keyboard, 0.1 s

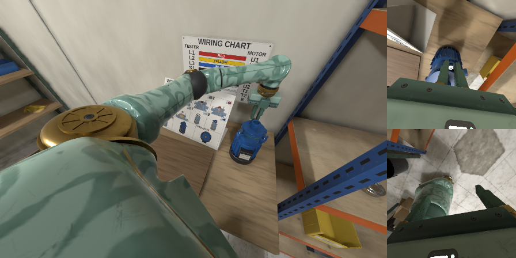R 329 611 -202, 0 100 -1, 47 -1 -88, 110. L 281 384 449, 0 100 -1, 97 0 -26, 14. Base. Head 55 46. Camera 599, 0 72 69, 100 0 0

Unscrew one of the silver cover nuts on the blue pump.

L> e10 z10
